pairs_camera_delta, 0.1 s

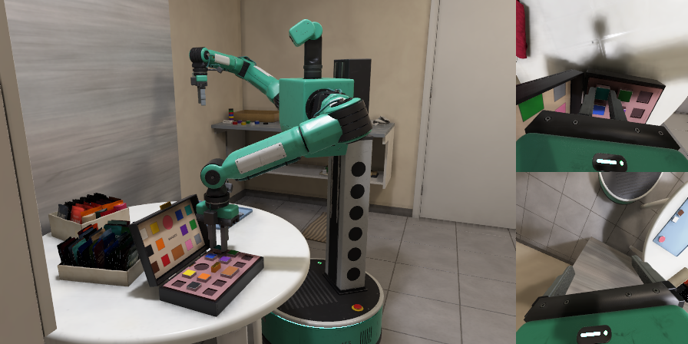R -261 -326 1871, 2 97 25, 24 24 -94, 110. L -110 206 1125, 1 97 25, 90 10 -43, 25. Base. Camera 1258, -1 -97 -25

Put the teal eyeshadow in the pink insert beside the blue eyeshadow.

R: position x=+0 y=+0 z=+0 rotation rx=+0.0 ry=+0.0 rz=+0.1 | L: position x=-1 y=+4 z=+1 grip=-5 | base forward=+0 left=+0 turn_left=+0.0
